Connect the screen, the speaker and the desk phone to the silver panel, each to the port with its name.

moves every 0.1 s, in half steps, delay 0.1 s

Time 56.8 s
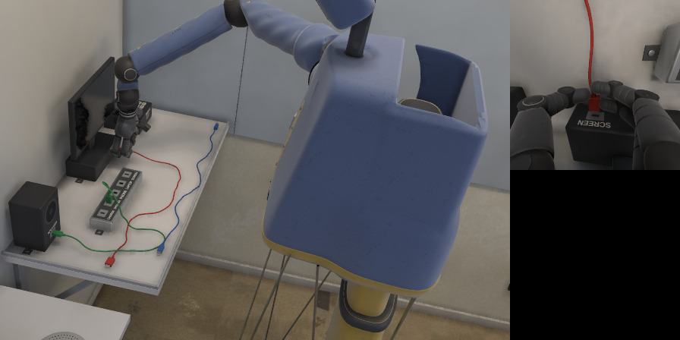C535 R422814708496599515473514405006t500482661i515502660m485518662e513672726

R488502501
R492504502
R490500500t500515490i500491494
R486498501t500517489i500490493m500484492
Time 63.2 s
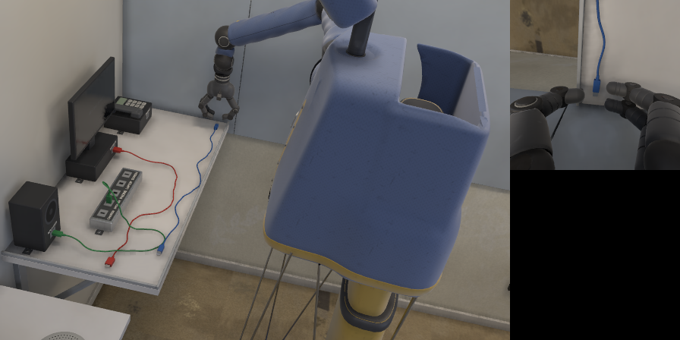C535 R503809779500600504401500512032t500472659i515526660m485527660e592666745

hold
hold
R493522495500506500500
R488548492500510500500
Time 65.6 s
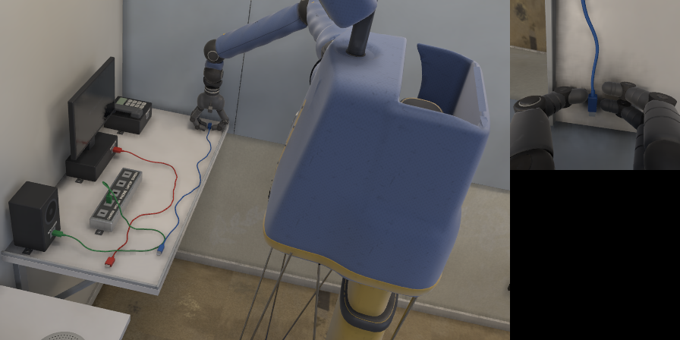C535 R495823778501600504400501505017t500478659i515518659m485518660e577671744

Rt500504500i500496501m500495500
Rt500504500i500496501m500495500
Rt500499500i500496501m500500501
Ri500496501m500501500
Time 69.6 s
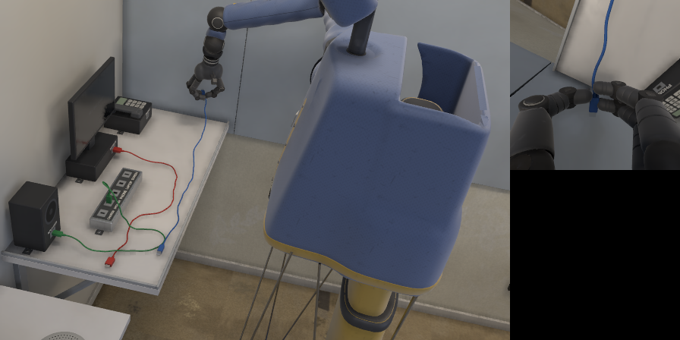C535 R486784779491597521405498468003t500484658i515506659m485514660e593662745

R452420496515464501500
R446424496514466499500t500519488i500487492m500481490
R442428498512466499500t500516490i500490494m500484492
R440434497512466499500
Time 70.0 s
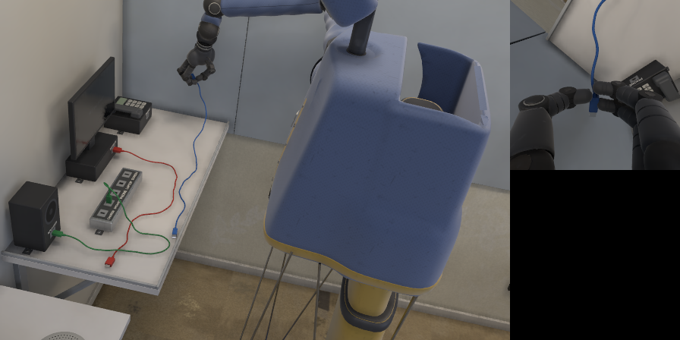C535 R473767779483595527418502442003t500484659i515506659m485514661e592660745

R442438496512466499500t500517489i500489493m500483491
R450450497510472498500t500517490i500489494
R465462498506480499500
R481476498504490499500
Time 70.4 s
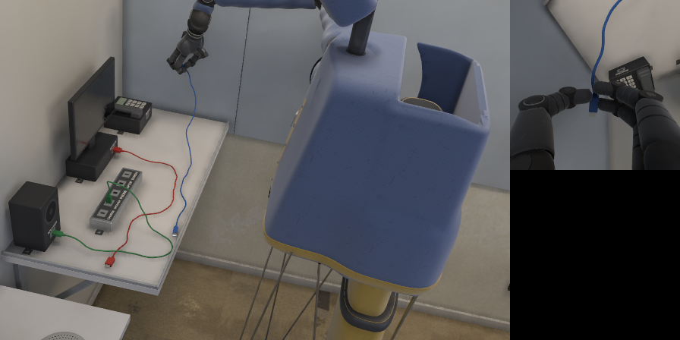C535 R462756779478593529432507427004t500484659i515506659m485514661e587658745

R495488497t500516490m500484492
hold
R502498498500500502500
hold
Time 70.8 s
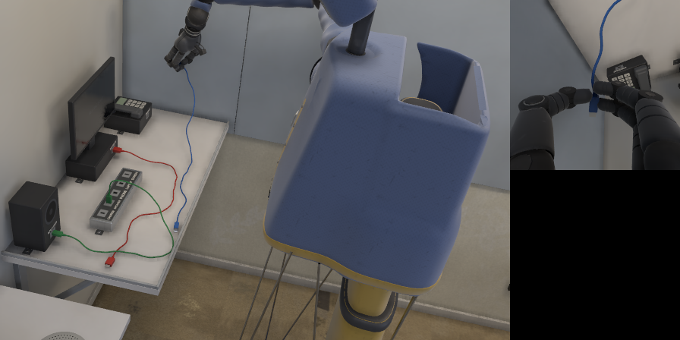C535 R461756779478593530433508426004t500484659i515506659m485514661e587658745

hold
R501494496
hold
hold
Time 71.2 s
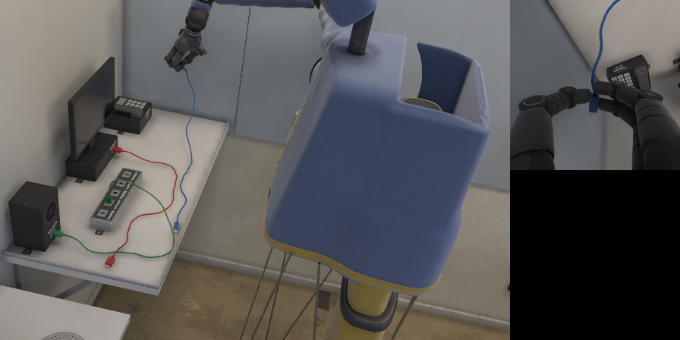C535 R461755779477593530433507426004t500484659i515506659m485514661e587658745

Re494500499
R503504497e492492500
R501522496502496500500e494494499
R500544492504490499500
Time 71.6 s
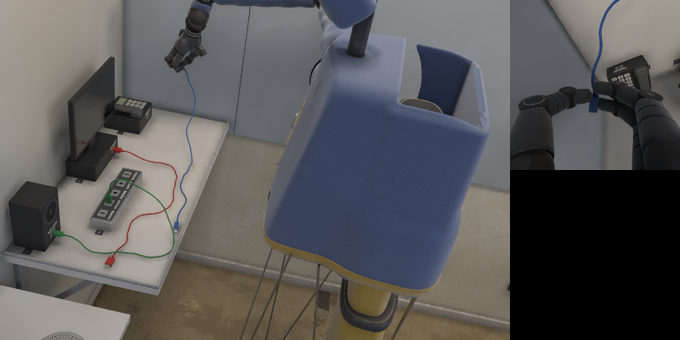C535 R461757779477593530433508426003t500484659i515506659m485514661e587657745

R502572489506486499500
R502588489508484498500t500518489i500488493m500482491
R501596487507482496500t500520487i500487492m500481490
R501600485507480496500t500522485i500485490m500479488
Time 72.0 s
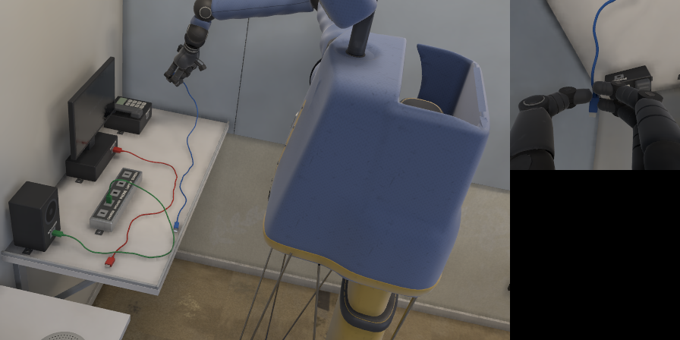C535 R461773778476592532441512420003t500484659i515505659m485514661e585659745

R499602486505478497500t500523485e469518501
R499600486501476494500
R499592484496474491500
R499584484491472486500
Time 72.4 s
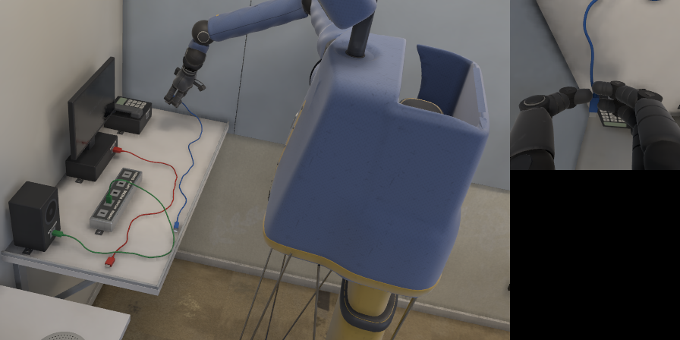C535 R460795775476592530456517412003t500484659i515505658m485514661e579663745

R497566488486474483500
R495546489484476481500
R495532489482476482500
R490528490482478482500
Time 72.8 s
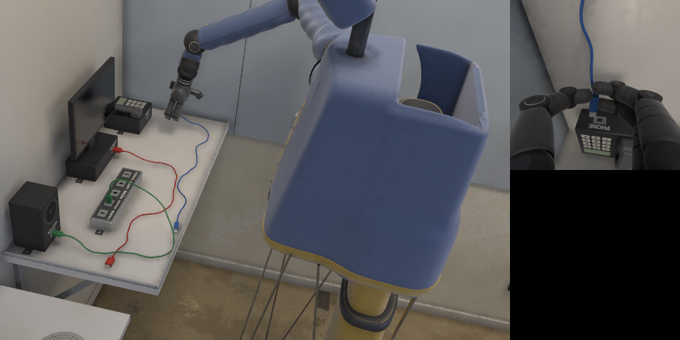C535 R459810773484598513478510403003t500485659i515505658m485514661e564667744

R469526497482484483500
R449526501487488487500
R449520503494492491500i500485491e399518471
R462510502t500519487i500488493m500481490
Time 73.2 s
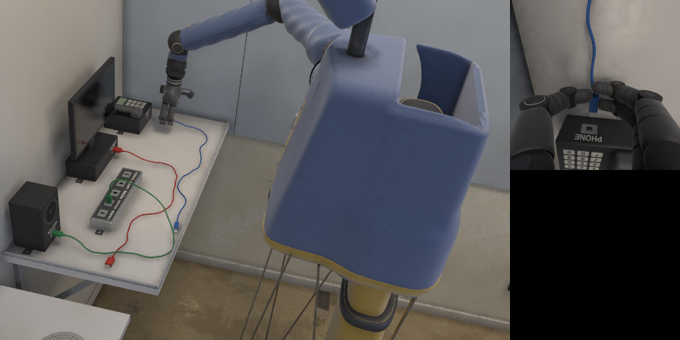C535 R451816773493600502488501401003t500485659i515505658m485514661e544670739

R480498502t500517489i500489494m500483491
R496496499i500490494
hold
hold
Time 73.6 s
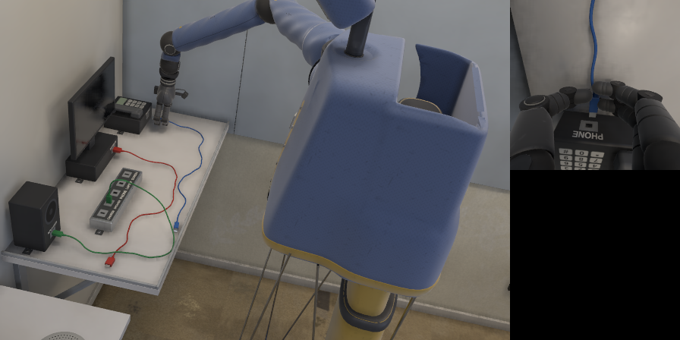C535 R448816773494600502488502401003t500484659i515505659m485514661e541671738

hold
hold
hold
R501494496
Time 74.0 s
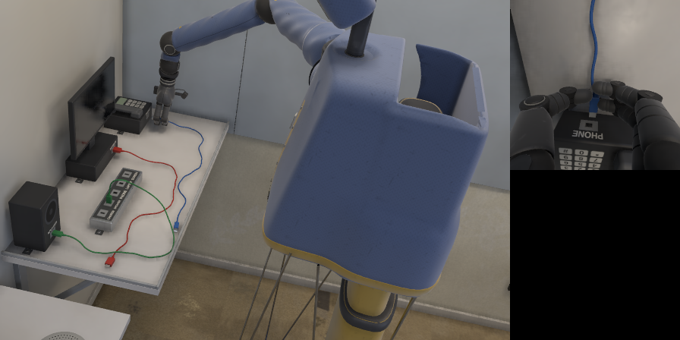C535 R448817773494600503488502401003t500484659i515505659m485514661e540671738

hold
R502494498
hold
hold
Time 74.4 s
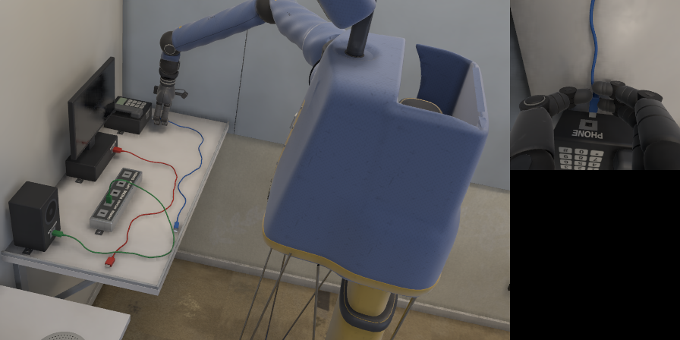C535 R448816773493600503488502401003t500484659i515505659m485514661e541671738

R498494500495500497500
R495490503489498496500
R491488506487498495500
R491488506486498493500
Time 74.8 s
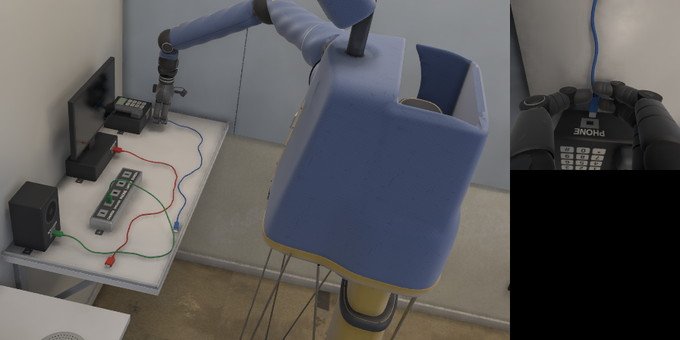C535 R447815774496600496489496401003t500484659i515505658m485514661e536671736

R488490503490498494500
R486492501495498497500
R488500501498500498500
R489504498
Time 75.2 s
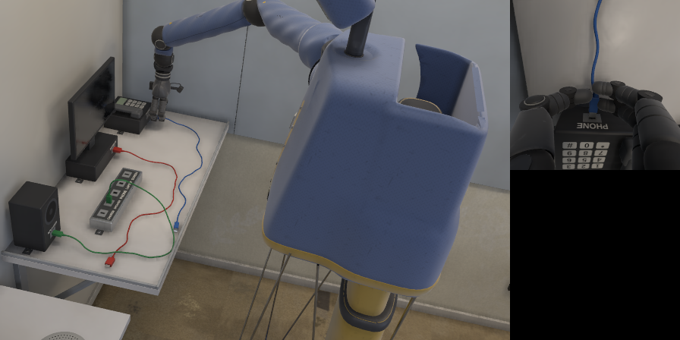C535 R444814775499600491490491401003t500484659i515505658m485514661e530673734

R493504497
R492498500
R484496500
R476494501t500519488i500488493m500481490
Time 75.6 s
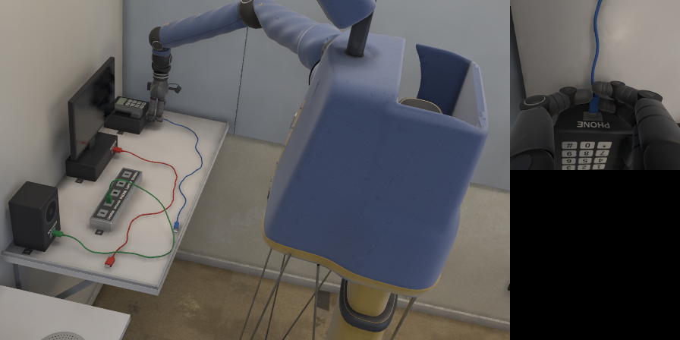C535 R441815776499600491489491401003t500484659i515505658m485515661e525675732

R474494502t500521486i500487492m500479489
R476496501t500523484i500485491m500477487
R480496500
hold
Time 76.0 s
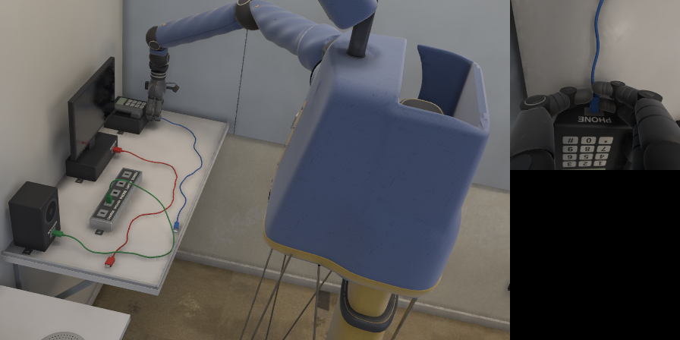C535 R440815776499600491489491401003t500485659i515505658m485515662e522676730

R482496500
hold
R484496500
R489496498
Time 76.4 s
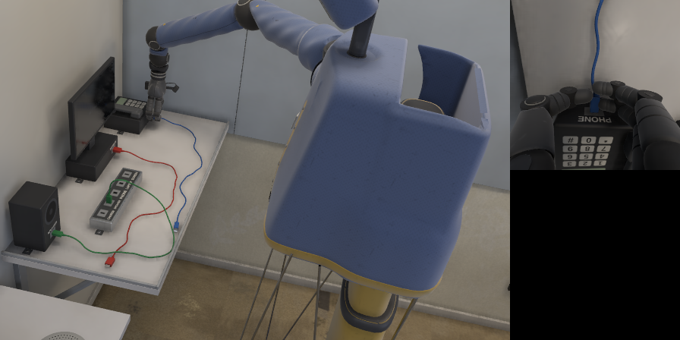C535 R440815776499600491489491401003t500485659i515505658m485515662e522676730

R498496498
R502496500
R503496497
R503496497
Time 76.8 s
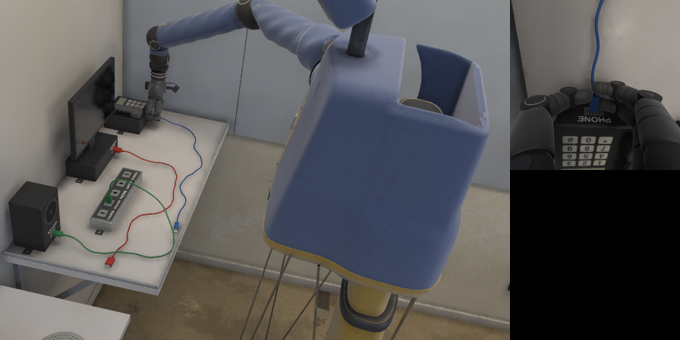C535 R440815776499600491489491401003t500485659i515505658m485515662e524675731

hold
hold
R495496497
R492496500
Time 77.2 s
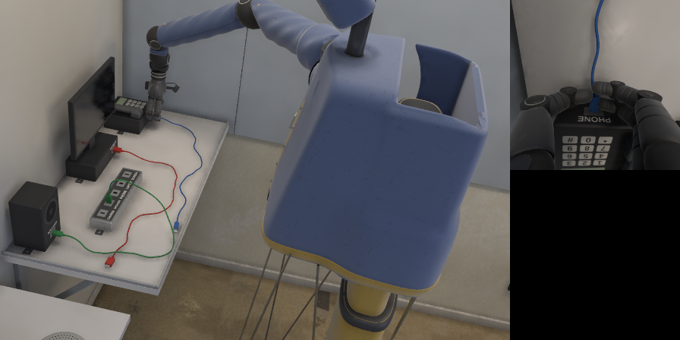C535 R440815776499600491489491401003t500485659i515505658m485515662e524675731

R490496500
R492496500
hold
hold
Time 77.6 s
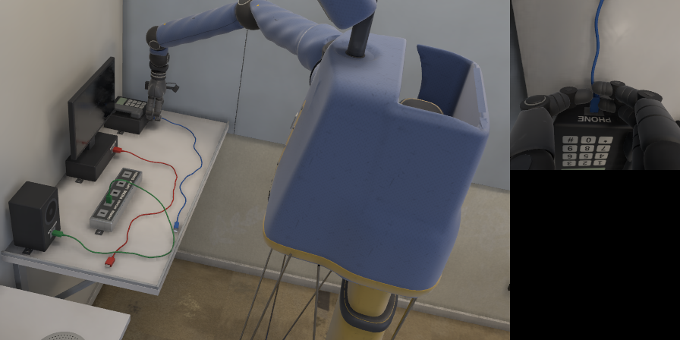C535 R440815776499600491489491401002t500485659i515505658m485515662e523675731

R496496501t500520486i500488492m500479488
R498496500t500507494i500501497m500492493
Rt500494498i500516501m500506497
R498496498t500487501i500520502m500511499
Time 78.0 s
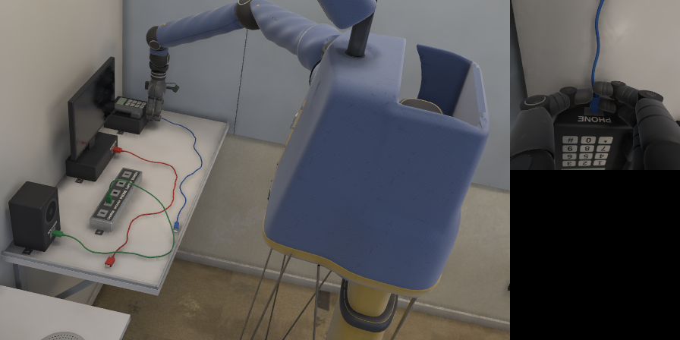C535 R440815776499600491489491401004t500485659i515507658m485516661e523675731

Rt500485502i500520502m500511499
Rt500490501i500511501m500508500
Rt500497499i500504500m500502500
R505490497t500501499
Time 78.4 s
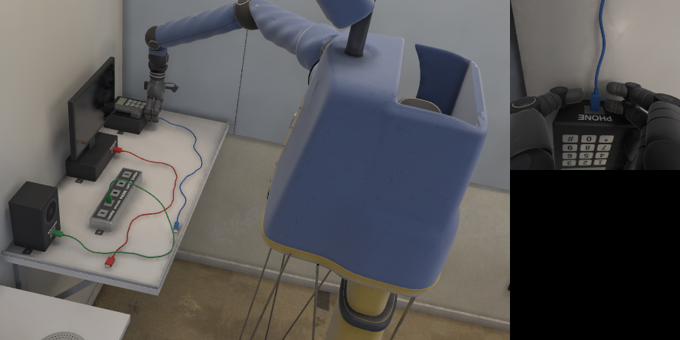C535 R439815776499600491489491401034t500471659i515527660m485527660e523675731

R509474496
R515454495
R523438493502498502500
R531434493505494505500i500499500
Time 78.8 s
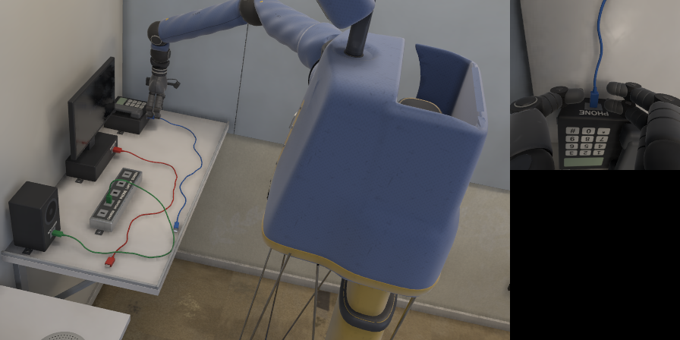C535 R441809776499600491489491401032t500472659i515527660m485526660e527672733

R543438491512488510500e587458532
R552448484520484514500e609462537
R552456466522478516500e616470532
R549464444520472516500
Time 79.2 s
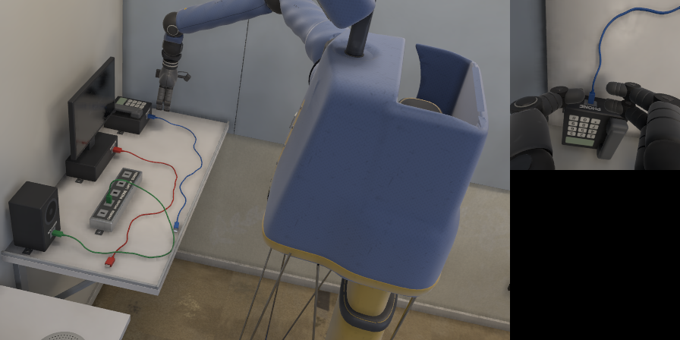C535 R451797773489599504502504400031t500472659i515526660m485526660e554660742

R541474415515470511500
R532484395511470506500
R522490387509472502500
R522494385506472501500e519498502
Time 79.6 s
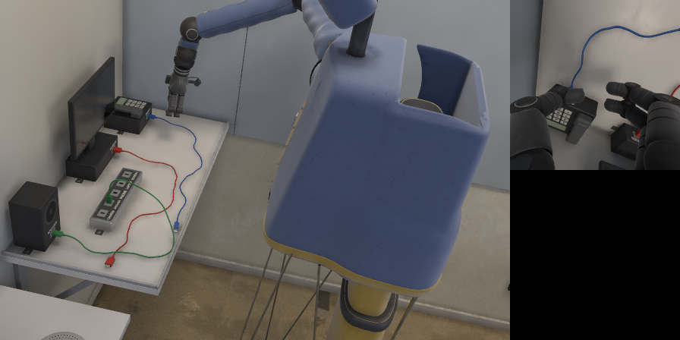C535 R457793756482598511520514403031t500472659i515526660m485526660e568659744

R521494383504472499500e511498502
R522492385504472499500e506496499
R522494385504472499500
R521494383504472499500
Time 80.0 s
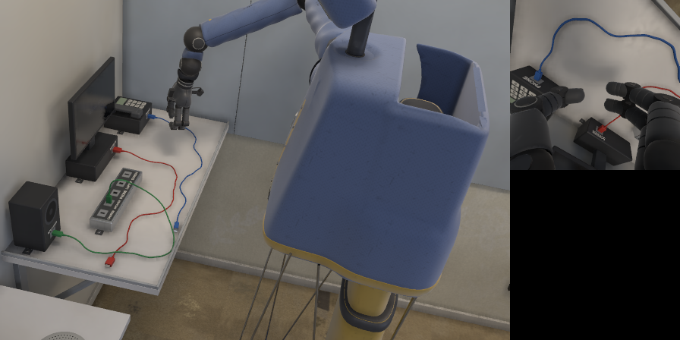C535 R462792729480597512542519411031t500472659i515526660m485526660e572658745

R521498383502472498500e494518501
R520500385502470498500
R520502385501470496500
R520502387501470496500
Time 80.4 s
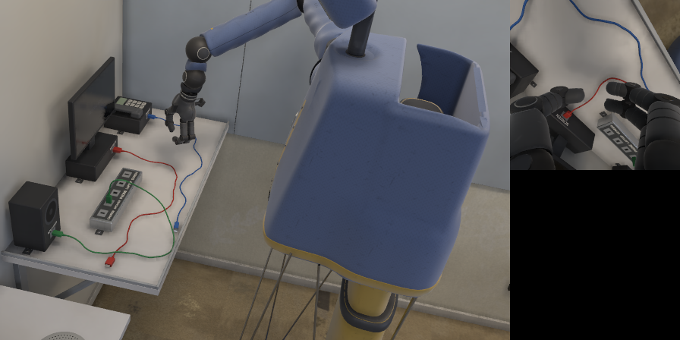C535 R466793705479597510560520423031t500472659i515526660m485526660e568661744

R520504385501468494500e454504494
R520506385499468494500e445500492
R518506385498468492500
R520508387498468492500
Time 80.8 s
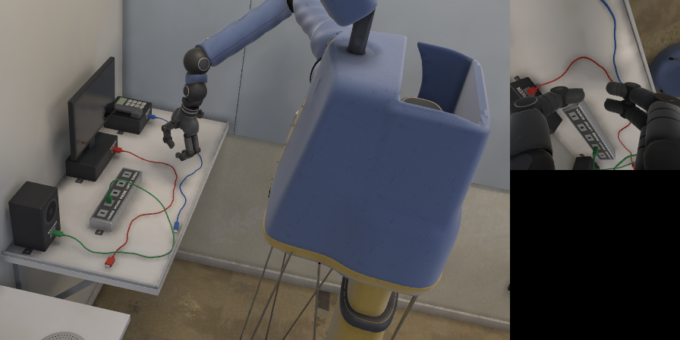C535 R470795681482598506577518439031t500472659i515526660m485526660e556661742

R520506387498466490500
R522512387497466488500e416508480
R518512385495466489500e410506473
R518514385495466489500e407510467
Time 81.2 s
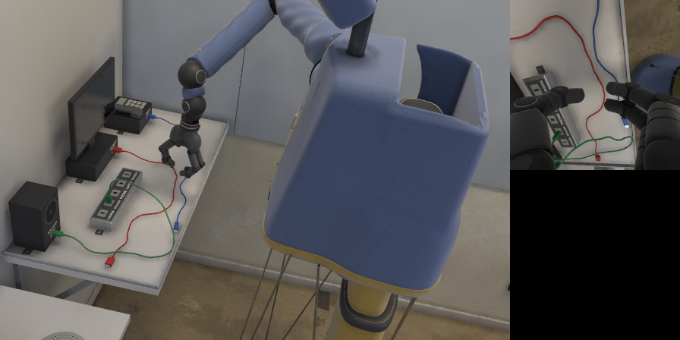C535 R474797658488599501591511460031t500472659i515526660m485526660e537663737

R520516385495464489500e405516461
R520514387498464490500e402520454
R519518393498468490500e405526449
R517526402498472490500e414532451
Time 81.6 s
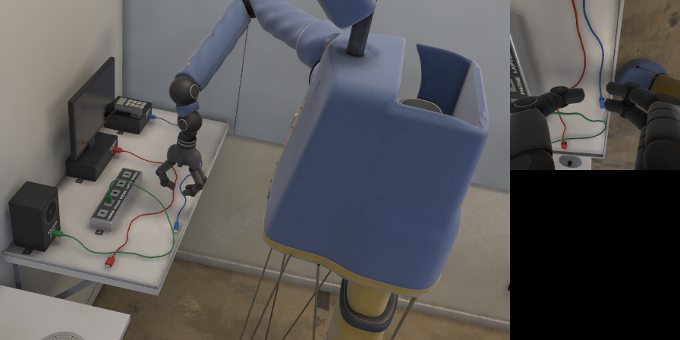C535 R478801637495600497598505482031t500472659i515526660m485526660e520665730

R512532432496480493500e445532463
R508532461497488497500e473526479
R505522487
R503510497
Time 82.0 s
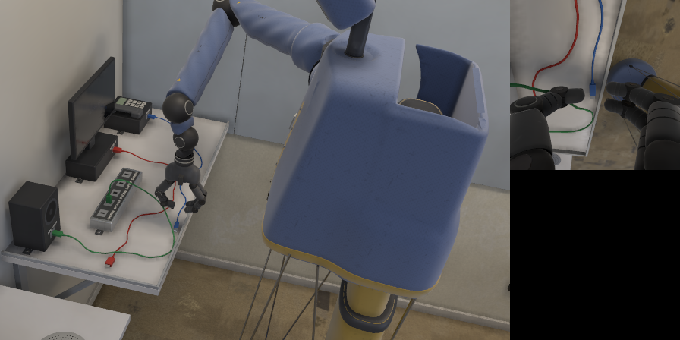C535 R480808625500600496600500494031t500472659i515526660m485526660e505671721

hold
hold
hold
R497502503500508500500
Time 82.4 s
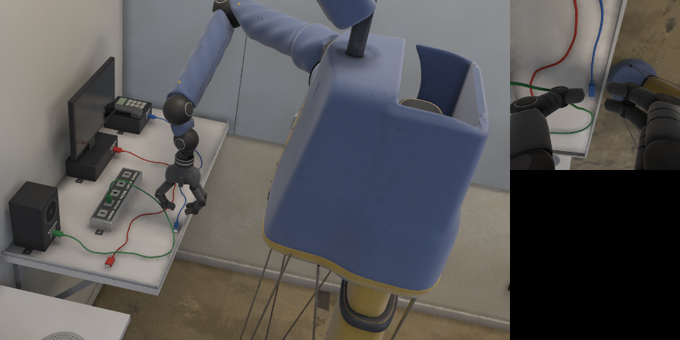C535 R480809625500600495600500494031t500472659i515526660m485526660e504672720

R494510510502516500500
R491524514502520500500
R488532513500518500500
R493532504500506500500
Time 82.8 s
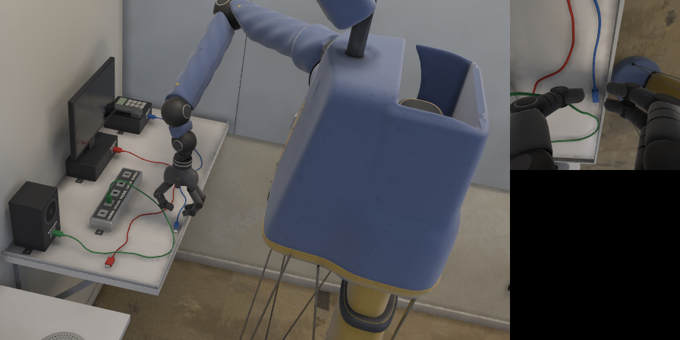C535 R478813627500600496599500483031t500472659i515526660m485526660e505674721

R498526492500492500500
R499516488500488502500
R499508488500488502500
R500504490500490500500
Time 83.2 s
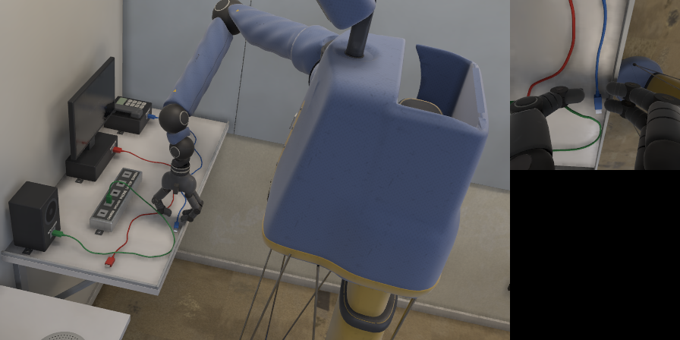C535 R477818627499600496599500487031t500472659i515526660m485526660e505678720

R500502492500490500500
R500502492500490500500
R500504490500490500500
R500504490500490500500e493498495
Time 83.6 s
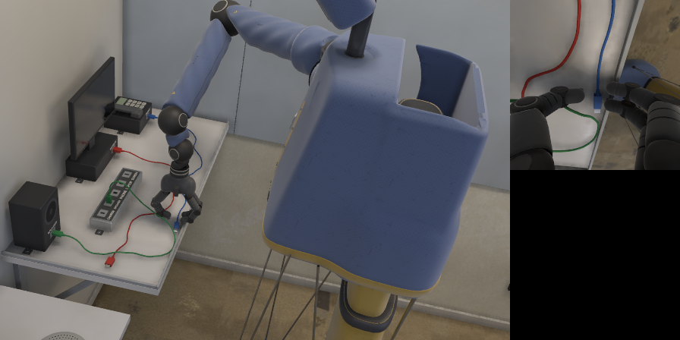C535 R477819625500600495600500496031t500472659i515526660m485526660e503679718

R498504492502492500500
R489504496502502500500
R479506498500512500500
R474506502500518502500
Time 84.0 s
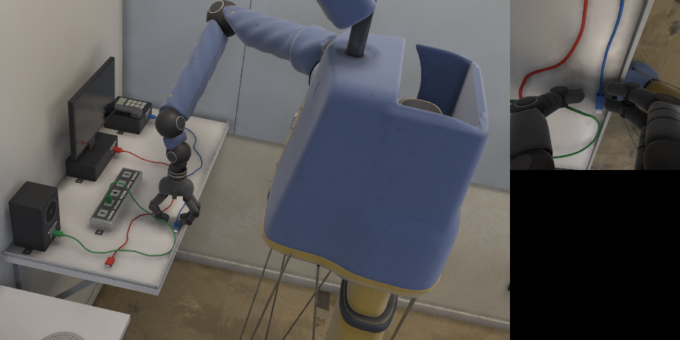C535 R475820624501600496600499496031t500472659i515526660m485526660e500679717

R474506504500518502500
R474508504500514500500
R476508503500512500500
R484506501
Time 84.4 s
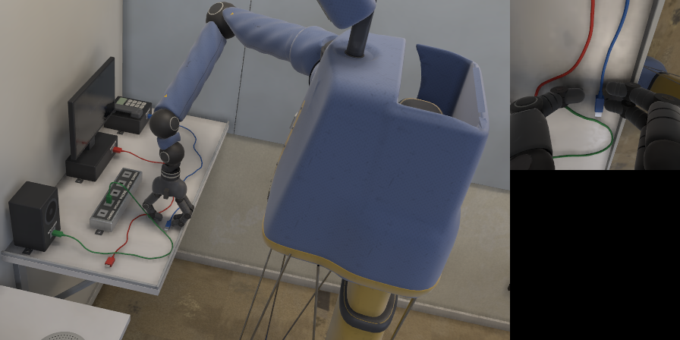C535 R468823626500600496599499484031t500472659i515526660m485526660e500681716

R496502499
hold
Ri500501501
hold
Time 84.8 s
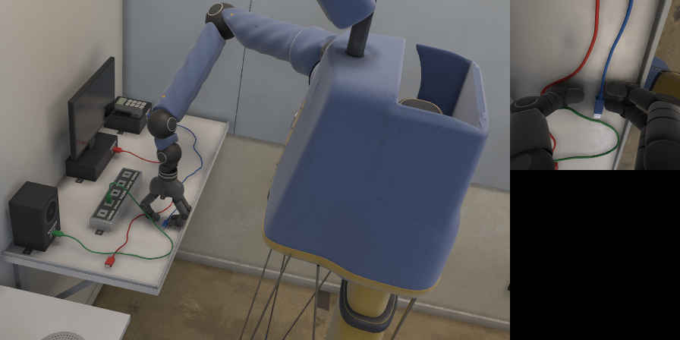C535 R468823626500600496598500483031t500472658i515526659m485526660e500681716

hold
R505500493500504500500t500505500i500496501m500495500
R508498490500508500500
R508498490i500496501m500495500
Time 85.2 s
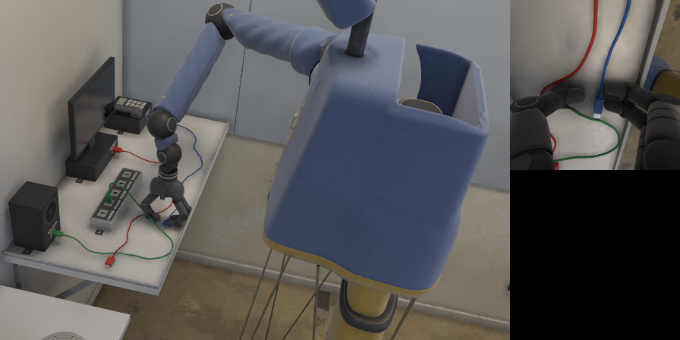C535 R468823625500600496598500480025t500476658i515523659m485523660e499682715

R507500494500502500500t500503500i500496501m500495500
Ri500496501m500495500
R502500498t500503500i500496501m500495500
Rt500503500i500496501m500495500
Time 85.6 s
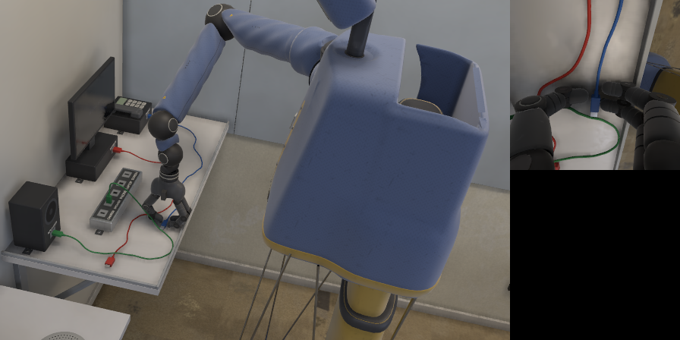C535 R469823625500600496598500479018t500478658i515519659m485519660e499682715

Rt500504500i500496501m500495500
Rt500504500i500496501m500495500
Rt500499500i500496501m500500499
Ri500496501m500501500
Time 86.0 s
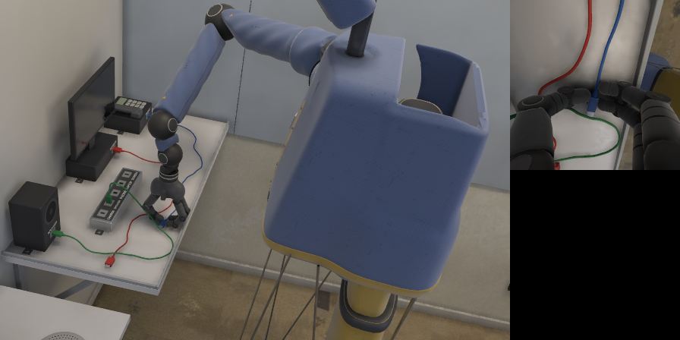C535 R469823624500600496598500479010t500482659i515514660m485514661e499682715

Ri500495500
Ri500495500
R502500498i500496500
Ri500496501
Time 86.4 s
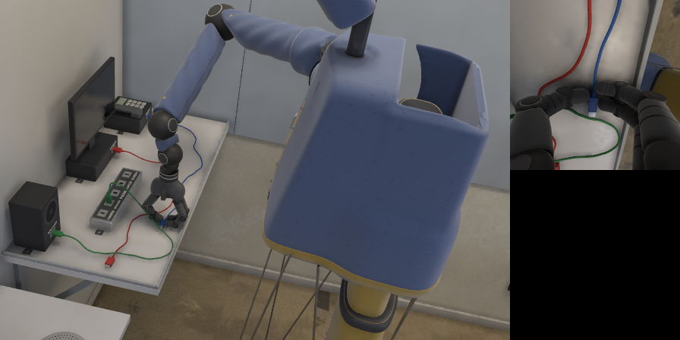C535 R469823624500600496598500479010t500480658i515509659m485515660e499682715

Ri500496501
Ri500496501
Rt500502500i500499500
Rt500510496i500495497m500493497
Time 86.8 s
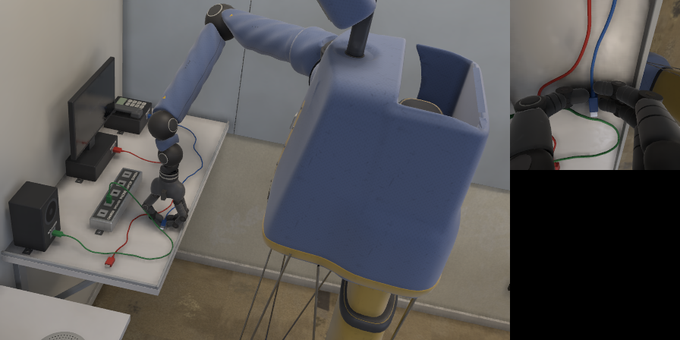C535 R469823624500600496598500479009t500479659i515506660m485516660e499682715

Rt500518491i500489493m500486493
Rt500523486i500483489m500481489
Rm500481489
hold
